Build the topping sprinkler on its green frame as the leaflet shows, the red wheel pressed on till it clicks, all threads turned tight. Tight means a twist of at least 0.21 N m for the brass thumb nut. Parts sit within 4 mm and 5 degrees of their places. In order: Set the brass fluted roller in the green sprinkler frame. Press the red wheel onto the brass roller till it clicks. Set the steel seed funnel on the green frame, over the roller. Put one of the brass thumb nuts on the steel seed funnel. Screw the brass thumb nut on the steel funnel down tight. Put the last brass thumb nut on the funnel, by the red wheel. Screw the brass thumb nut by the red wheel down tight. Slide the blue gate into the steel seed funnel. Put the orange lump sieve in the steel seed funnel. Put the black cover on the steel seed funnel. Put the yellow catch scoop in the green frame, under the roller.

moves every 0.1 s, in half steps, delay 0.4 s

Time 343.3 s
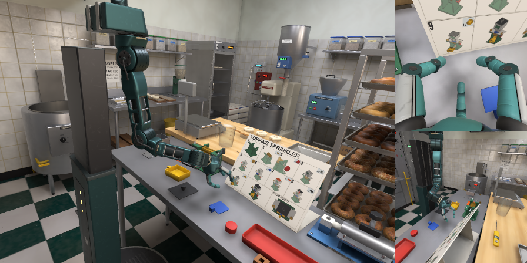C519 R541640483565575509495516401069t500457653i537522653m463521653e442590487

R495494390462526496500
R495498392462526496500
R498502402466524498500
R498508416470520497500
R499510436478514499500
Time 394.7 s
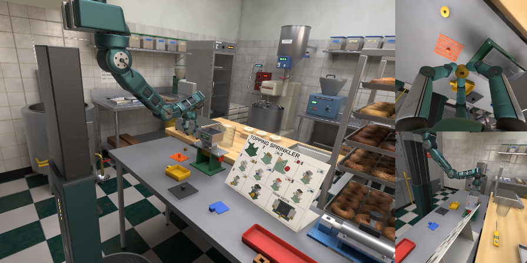C519 R496614575501600499574499433021t500483652i517510652m484509652e463567518

Rm517494492
Rm517494492
Rm517494492
Rm517494492
R500502500m517494492
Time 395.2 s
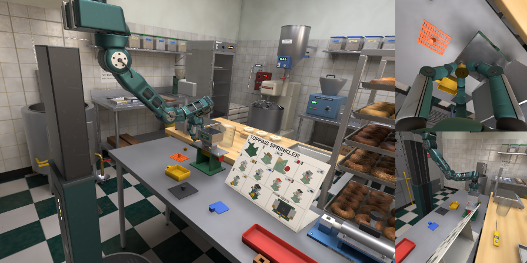C519 R503617567501600501578500437021t500483652i517510652m484509652e465568515

R500506500m517494492
R498510500m517494492
R498512500m517494492
R500512500m517495492
R500510500t501512494m517495492
R500508500t501512494m517495492
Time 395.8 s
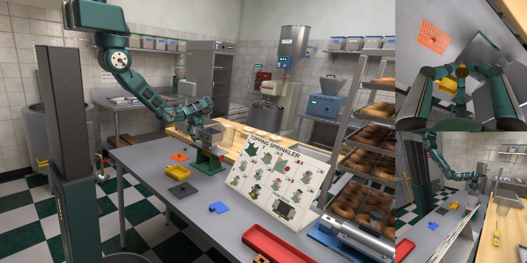C519 R503617567501600501578500437021t500483652i517510652m484509652e465568515

R500508500t501512494m517495492
R500506500t501512495m517495492
Rt501512495m517495492
Rt501512495m517495492
Rt501512494m517495492
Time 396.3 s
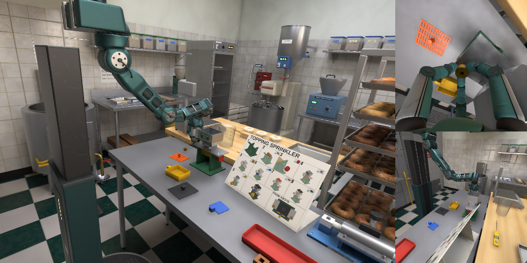C519 R503620567501600501578500437021t500483652i517510652m484509652e465568515

Rt501512494m517495492
R500500500t501512494m517495492
Rt501512495m517495492
Rm517495492
Rm517495492
R500500500t501512494i483490490m517495492
Rt501512494m517495492
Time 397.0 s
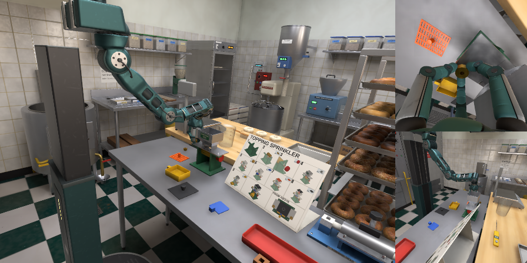C519 R503620567501600501578500437021t500483652i517510652m484509652e465568514

Rt501512494m517495492
Rm517495492
Rt501508497i488493494m512496495
R500502500t500502499i496498499m504499499
R500504500t500499500i501500500m499500500
Rt500499500i501501500m499501500
Rt500498500i501501500m498501500
Rt500498500i502501500m498501500
Rt500492500i505503500m495503500
Rt500490500i508505500m492504500
R500500500i506503500
Ri503502500
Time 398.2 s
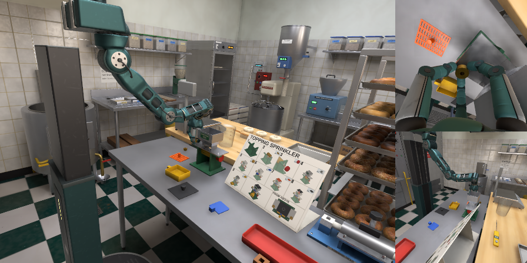C519 R503621567501600501578500437026t500480653i520511652m481511653e465568514

hold
hold
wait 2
R498500502496498490500
R494500504491498482500
R490500506489500478500
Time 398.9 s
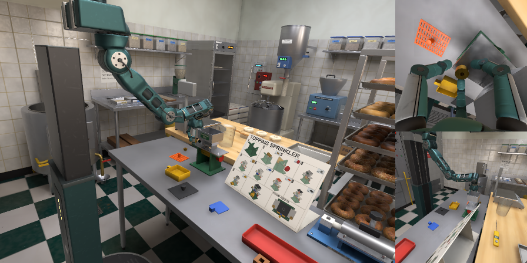C519 R503621567501600501578500437044t500470653i526515652m474515653e465568514

R492500506487502477500
R492500504487500479500
R492500506489500480500
R489500513493500488500
R483500515
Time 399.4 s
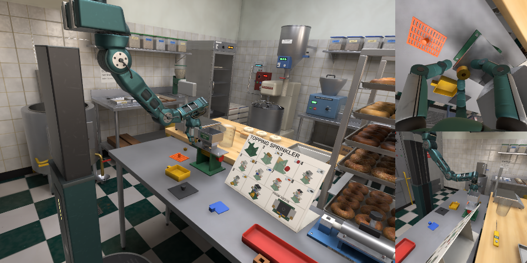C519 R502621568514599494577486438044t500470653i526515652m474515653e461570516

R477500489
R476502457
R491500436
R503502426i493496499
R480500447i486492497
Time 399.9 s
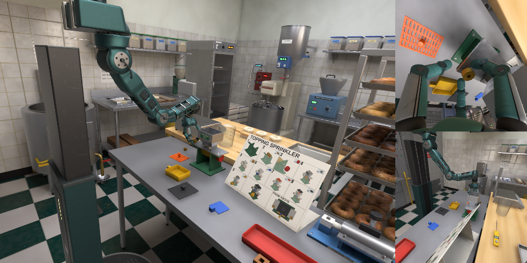C519 R498621569525596488575473439044t500470653i526515652m474515653e454574517

R459498484i490494498
R477500525i497498499
R504502554i501500500
R509502570
R505502572i509505504
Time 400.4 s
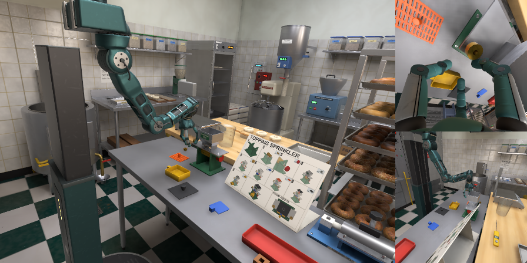C519 R493621557525596488575473439043t500470653i525515652m474515653e448581508

R526504545i513508505
R540504510i507504502
R521500473i501501500
R492496448
R491498434
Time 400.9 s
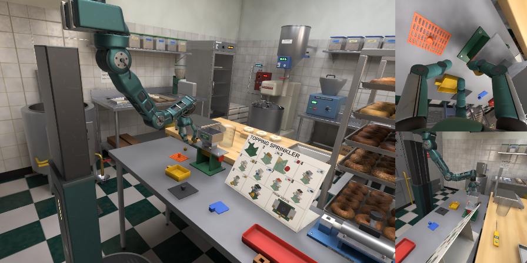C519 R495621571525596487574473439043t500470653i526515653m474515653e452574518

R499500430i492495498
R478500453i486492497
R459500488
R477500525i498499499
R506500552
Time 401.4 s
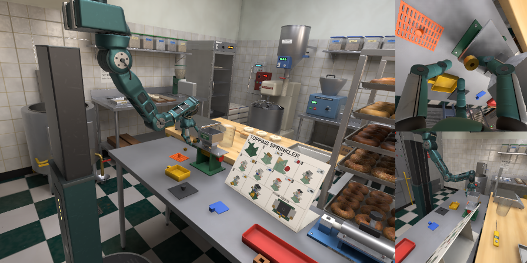C519 R498621559525596488575473439048t500470653i532519654m474515653e451578510

R509500566i502501500
R503502574i510506504
R524506549i513508505
R541504512
R523500473i501501500
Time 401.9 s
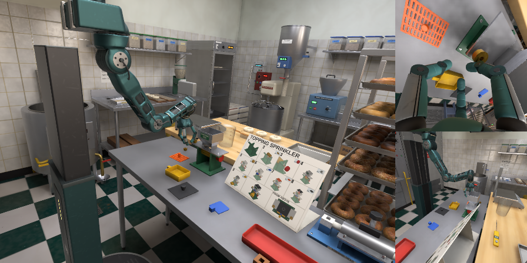C519 R493621565525596488574473439036t500470653i516509648m474515653e450577514

R492498446
R491498432i498499500
R499500428i492495498
R478500453i486492497
R460498490
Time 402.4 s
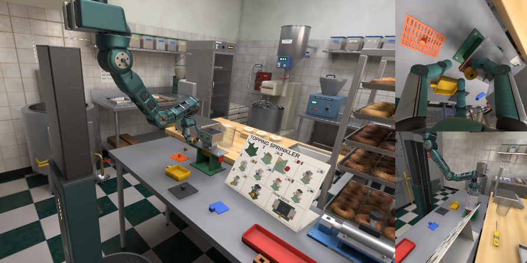C519 R498622568525596488575473439046t500470653i529517653m474515653e454574517

R477500525i498499500
R506502552i501501500
R509500566
R503502574i510506503
R524506549i513508505
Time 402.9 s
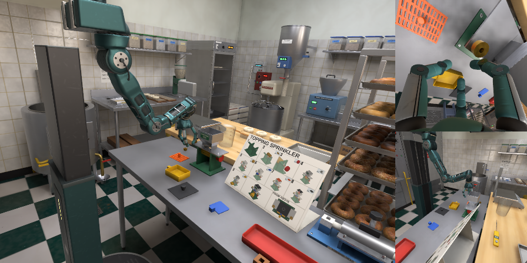C519 R492621559525596488575473439042t500470653i524514652m474515653e448580509

R543504512
R523500473i501501501
R492498446
R491498432i498499499
R499500428i492495498
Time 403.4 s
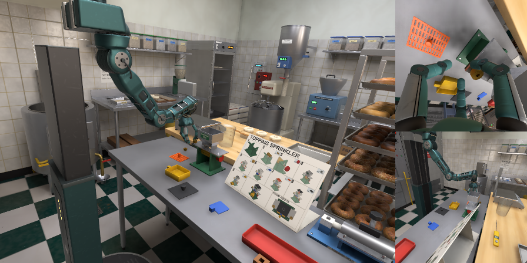C519 R498622571525596487574473439045t500470653i528516653m474515653e454573518

R478500455i486492496
R460498490i493496498
R477500525i498499499
R506502552i501501501
R509500566
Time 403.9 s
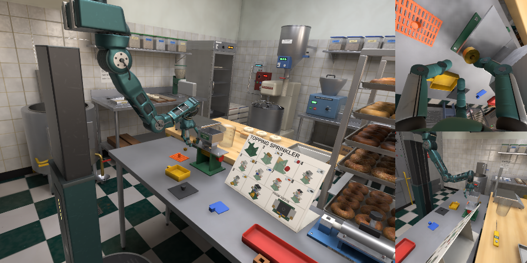C519 R496622557525596488575474439045t500470653i527516653m474515653e450580509

R503502572i510506504
R524506549i514508505
R543504514i508505502
R523500475i502501500
R492498446i498499499
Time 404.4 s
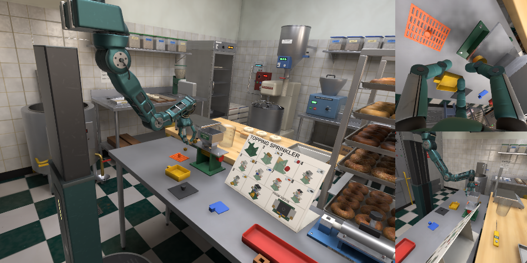C519 R493621569525596488574473439040t500470653i521512651m474515653e451576516

R489498430
R499500428
R478500455i486492497
R460498490
R477500525i498499500
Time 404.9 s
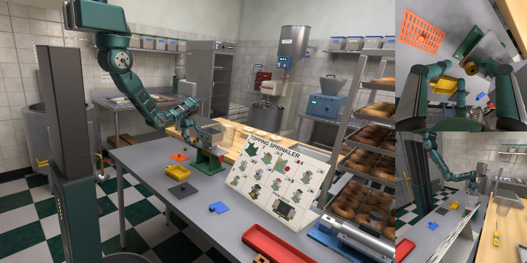C519 R498622563525596489575473439052t500470653i537522655m474515653e452577512

R506502552
R509500566i502501500
R499502574i510506503
R500506550i513508505
R501504520i507504502
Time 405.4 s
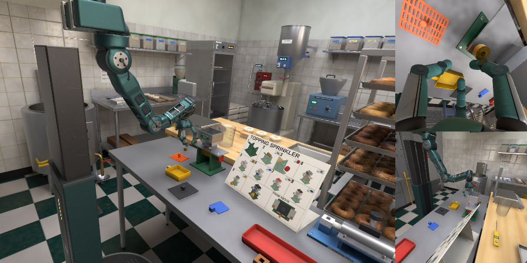C519 R493622561525596487574473439037t500470653i517510650m474515653e449579511

Ri501501500
hold
Ri498499500
hold
R514502501
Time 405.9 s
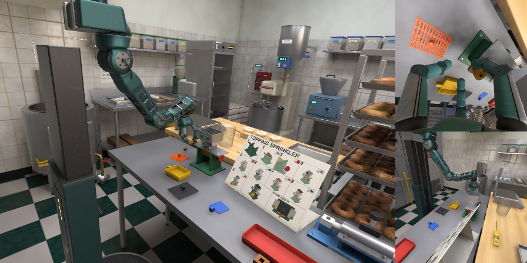C519 R493622572525596487575473439045t500470653i528516653m474515653e451575518

R538502500
R535500484
R504498460
R489498440
R499500426
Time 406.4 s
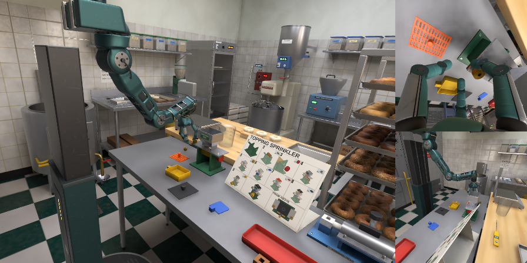C519 R496622572525596488575473439044t500470653i526515653m474515653e453573518

R489502436i489494497
R463500468i488493496
R464500508i497498499
R494502540
R511500562
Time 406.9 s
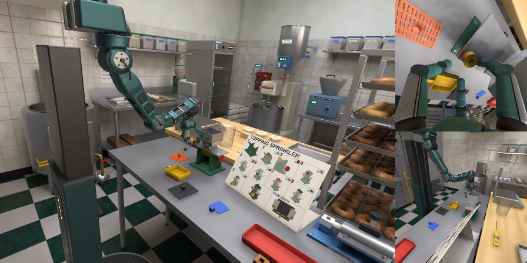C519 R497622558525596488575473439046t500470653i529517653m474515653e450579509

R503502574i505503502
R513504563i512507505
R537504530i512507504
R534500492i503502501
R504498458i500500499
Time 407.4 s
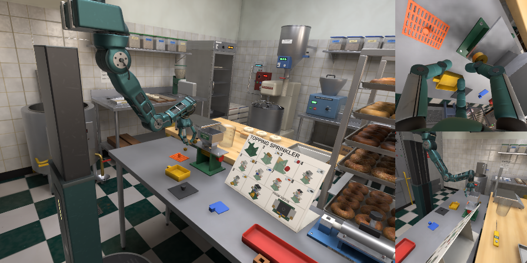C519 R493621565525596488574473439036t500470653i516509649m474515653e450578512

R489498436i498499499
R497500428
R489500438i488493497
R465500472i487493497
R466500508i496498499
